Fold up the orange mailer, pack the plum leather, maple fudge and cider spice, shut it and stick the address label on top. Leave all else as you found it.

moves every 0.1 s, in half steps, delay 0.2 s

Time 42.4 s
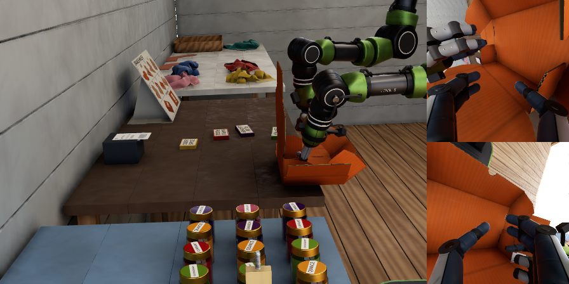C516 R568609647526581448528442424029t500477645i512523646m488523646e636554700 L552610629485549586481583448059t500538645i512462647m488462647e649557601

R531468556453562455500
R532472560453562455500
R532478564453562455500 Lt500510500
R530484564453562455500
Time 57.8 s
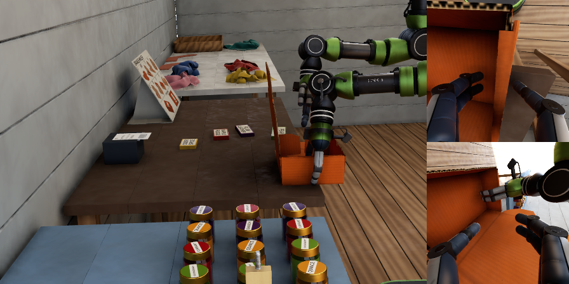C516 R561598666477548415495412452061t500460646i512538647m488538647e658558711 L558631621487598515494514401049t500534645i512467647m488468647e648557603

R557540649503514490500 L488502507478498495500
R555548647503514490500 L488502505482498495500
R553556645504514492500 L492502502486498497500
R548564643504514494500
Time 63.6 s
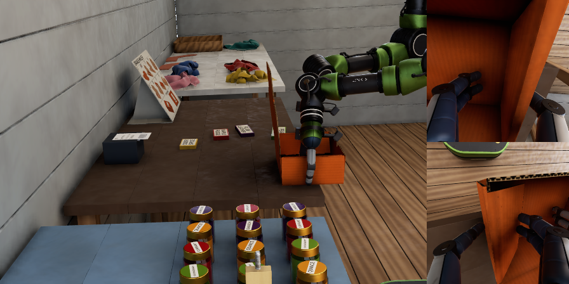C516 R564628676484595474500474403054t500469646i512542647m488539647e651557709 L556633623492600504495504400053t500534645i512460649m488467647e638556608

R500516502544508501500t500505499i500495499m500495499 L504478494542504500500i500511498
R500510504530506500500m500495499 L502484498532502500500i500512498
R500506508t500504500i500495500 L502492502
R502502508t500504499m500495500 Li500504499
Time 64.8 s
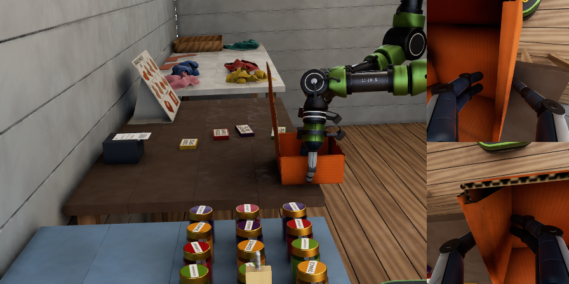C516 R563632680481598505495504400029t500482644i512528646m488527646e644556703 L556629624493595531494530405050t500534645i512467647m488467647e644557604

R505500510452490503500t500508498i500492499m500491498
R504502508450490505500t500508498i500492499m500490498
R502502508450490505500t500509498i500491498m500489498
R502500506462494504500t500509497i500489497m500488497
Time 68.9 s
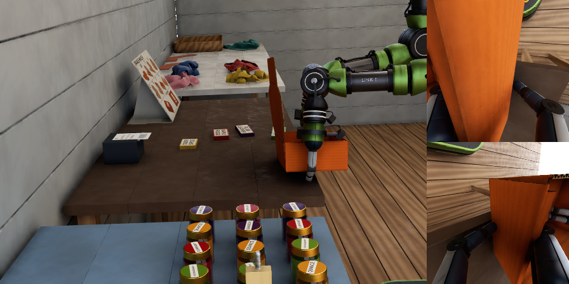C516 R564632682483575436509437423009t500491643i512517644m488516645e658558712 L556629624493595532494531405050t500533646i512465646m488467647e644557604

R500500494530506498500 Li500504501
R500498492538508498500
R500498492544508499500
R500496492542508500500 Li500500499
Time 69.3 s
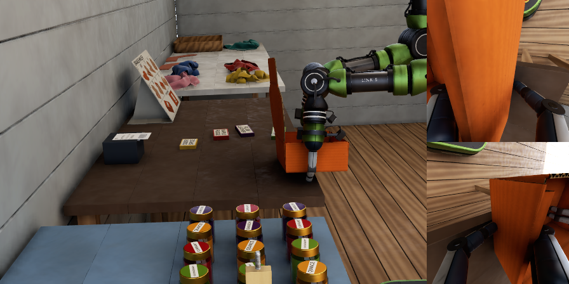C516 R564632682483580443507443418008t500492643i512517644m488516645e658558711 L556629624493595531494531405050t500534646i512467647m488467647e644557604

R500498494532506500500 Li500499499
R500498496
Li500499500
Lt500499500
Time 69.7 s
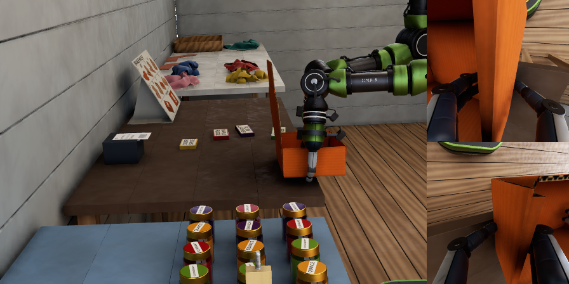C516 R564632681481590460504460409007t500492643i512516644m488515644e656558711 L556629624493595531494531405050t500535646i512468646m488467647e644557604

hold
hold
R502502502488498501500t500516492i500490497
R502502504474496502500
R502502506462494502500
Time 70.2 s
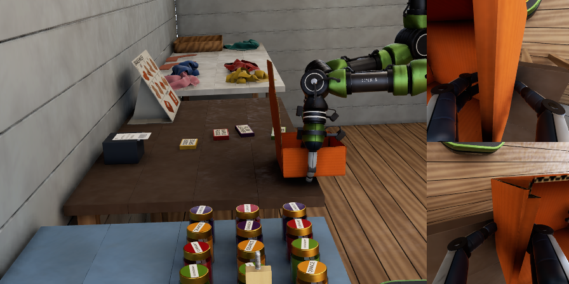C516 R564632681481591463504463407007t500491643i512515644m488515644e656558711 L556629624493595531494531405050t500535646i512467646m488467647e644557604

R502502508456492503500
R502502508456492503500
R502498508458492504500t500515493i500490497m500484494
R502498508466494504500
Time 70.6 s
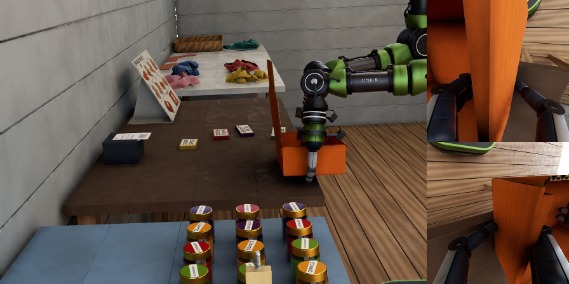C516 R564632681482584449506449414005t500493643i512515644m488514644e658558711 L556629624493595531494531405050t500534646i512467646m488467647e644557604

hold
R502500504494498502500
R502500500514502499500 Li500503501
R502500496528504498500 Li500504501m500501500
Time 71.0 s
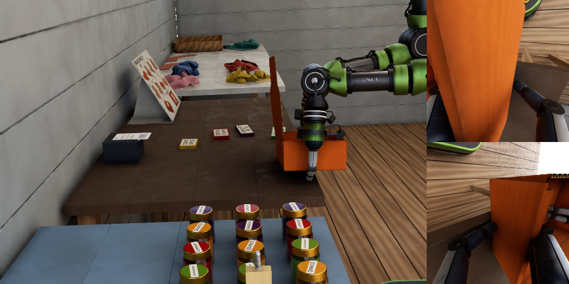C516 R564632682483575436509436424007t500491644i512516644m488514645e658558712 L556629624493595532494532405051t500534646i512465646m488466647e644557604

R502500494538508498500 Li500504501
R500498492542508500500
R500498492542508500500
R500498494532506500500 Li500499500
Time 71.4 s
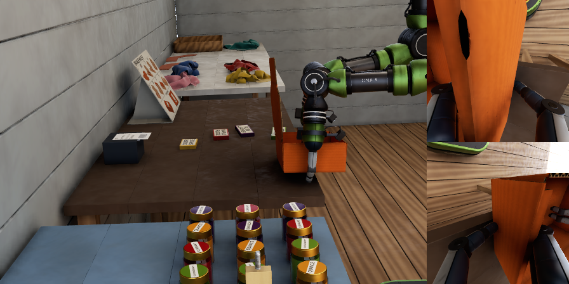C516 R564632681483582445507446416006t500493643i512516644m488515645e658558711 L556629624493595532494531405050t500534646i512467647m488467647e644557604

Rt500516492i500487496m500482492
hold
hold
hold
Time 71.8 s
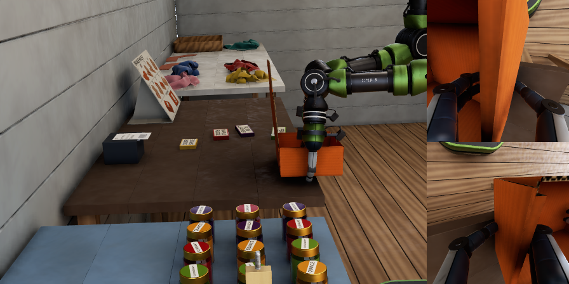C516 R564632681481590462504462408005t500493643i512515644m488514645e656558711 L556629624493595531494531405050t500534646i512468647m488467647e644557604

hold
R502500498508502500500t500513494i500491497m500486494 L499454490504500500500t500506499i500495499m500495500
R502498498514504499500t500510496i500494498m500488495 L499410484510498499500t500507499
R502498496516504499500t500508497i500495499m500489496 L499372484524496501500t500507499
Rt500507497i500496499m500490496 L500362496540494500500t500502500i500498500
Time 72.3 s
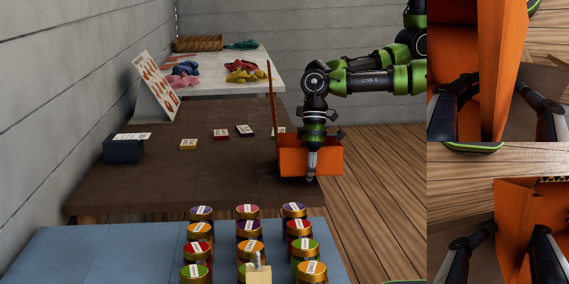C516 R564632681481591463504463407004t500493643i512515645m488514645e656558711 L556629624493595531494531405050t500534646i512467647m488467647e644557604

Rt500506498i500496499m500490496 L498380528558492501500t500499500
Rt500506498m500491496 L494404562568492502500t500498501
Ri500497499 L492432595572492502500
Rt500506498m500492497 L489452615570492502500
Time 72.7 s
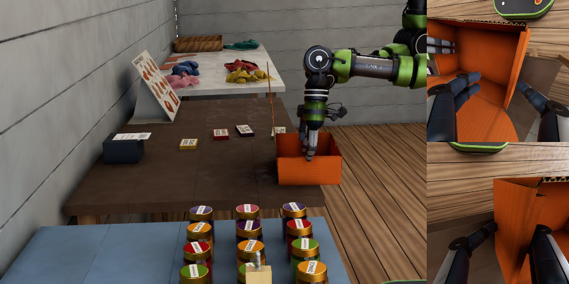C516 R564632681481593470502470405006t500492644i512515645m488514645e654558710 L555609623491588547496546411061t500541645i512462646m488462647e646557602

L487466627568492502500
Rt500505498 L486476633564490502500
Ri500498499 L488486639554492503500
L486494645540492504500
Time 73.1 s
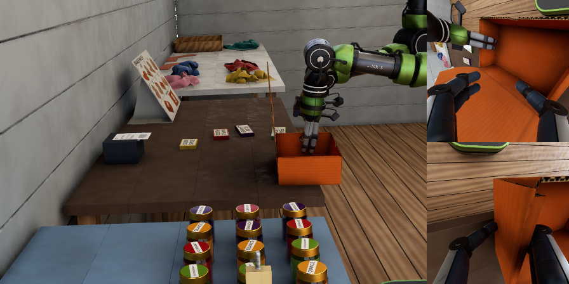C516 R564632681481593470502470405006t500492644i512516645m488514645e654557710 L553600639487566574498575434060t500539646i512462646m488462647e646557602

L487502647530494504500
L489510651524494503500
L489518651522494503500
L490526643520494503500
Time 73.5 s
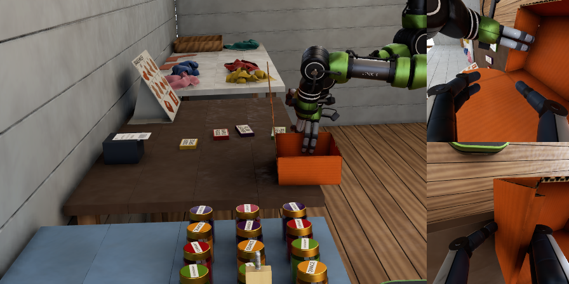C516 R564632681481593470502470405006t500492644i512516645m488514645e654558710 L550598661483545588499589454060t500539646i512462646m488462647e645557603

L492534607
L498542562508498502500
R502500500502500500500 L502544526
R502500498506502500500 L502542508
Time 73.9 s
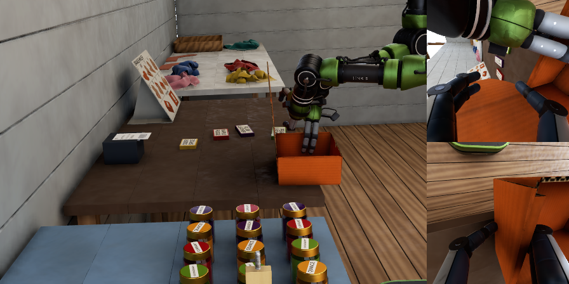C516 R564632681481593470502470405006t500492644i512516645m488514645e654558710 L548601682480535591499593464060t500539646i512462646m488462647e639556607

R500500498510502499500 L502536502
R500500498512502499500 L502530500
R500500498 L502528500t500504500
L502526502t500508500
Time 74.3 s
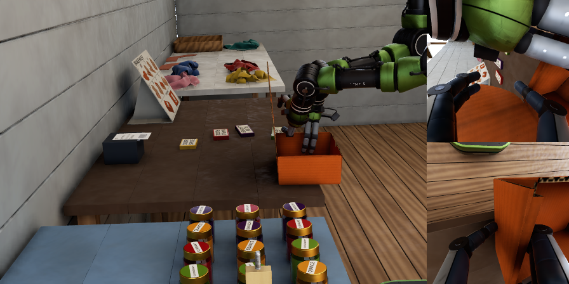C516 R564632681481594472501472404006t500492644i512516645m488514645e654557710 L547607685480534592498594465056t500535645i512462646m488462647e638556608

Lt500513501
Lt500517502
Lt500520502
Lt500523502
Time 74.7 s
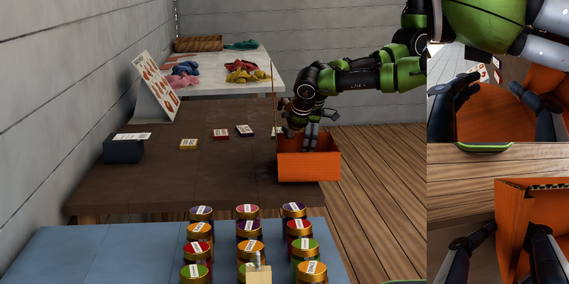C516 R564632681481595476501476403006t500492644i512516645m488514645e653557709 L547609685480534592498594465047t500527643i512462646m488462647e637556608

Lt500525502
Lt500528502
Lt500529501
Lt500530500
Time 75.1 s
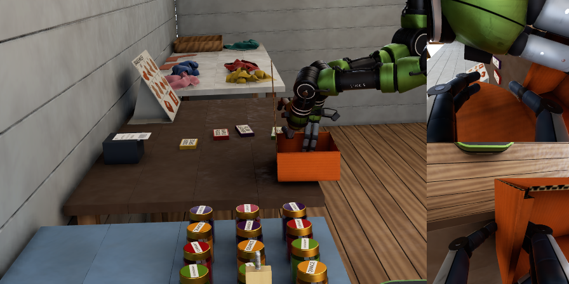C516 R564632681481595476501476403006t500492644i512516645m488514645e652557709 L547609685479534592498593464049t500528644i512462646m488462647e637556608

Lt500531499
Lt500532499
Lt500533499
R500500500500500500500 Lt500534498
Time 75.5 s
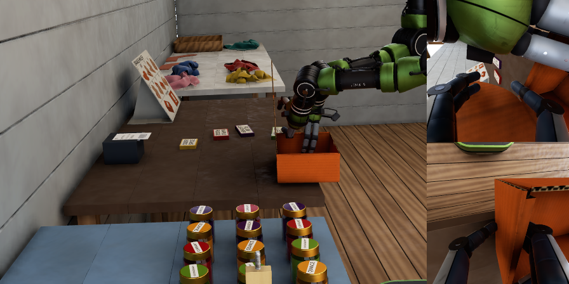C516 R564632680481595476501476403006t500492644i512516645m488514645e652557709 L547608685479535591498593464052t500531645i512462646m488462647e637556608

R500498502 L504514502t500535498
R500496502 L502502500t500536497
R488496501 L490496501t500536497
R464496502 L466498502t500534496
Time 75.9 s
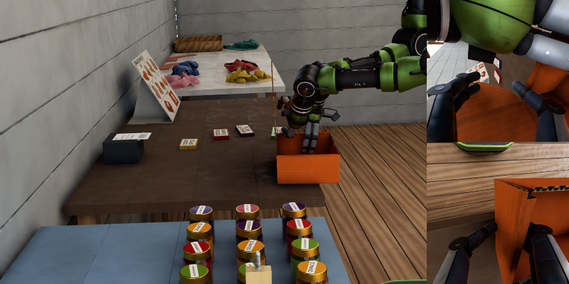C516 R564632680480595476501476403006t500492644i512516645m488514645e652557709 L547608685479535591498593464055t500534645i512462646m488462647e637556608

R438496504 L442506501
R420498503 L424512500t500526496
R412498503 L416516501t500523497
R410498503 L414518501t500520497
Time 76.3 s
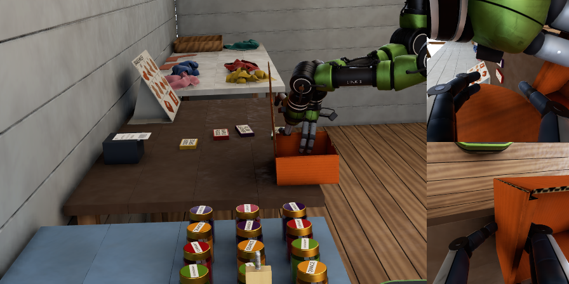C516 R561631681481595476501476403006t500492644i512516645m488514645e649557708 L544605686480534592499594465067t500546645i512462646m488462647e634555610

R412498505 L418516501t500518498
R412498505 L420516501t500516498
R412498505500502502500 L420516501t500514498
R412498505 L420516501t500513498
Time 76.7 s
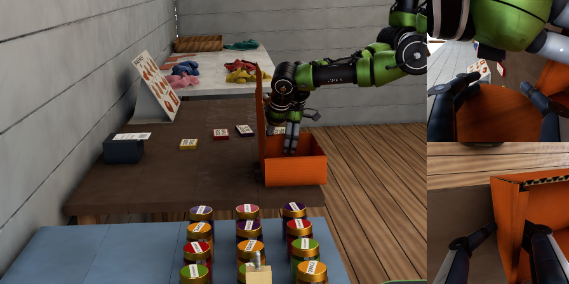C516 R547632681481595476501476403006t500492644i512515645m488515645e638555704 L530605686480534592498594465069t500548646i512462646m488462647e621551613

R412498503 L420516501t500511499
R414498503 L420514503t500510499
R428496502500502500500 L434514502t500510500
R452498503 L458512500t500509500
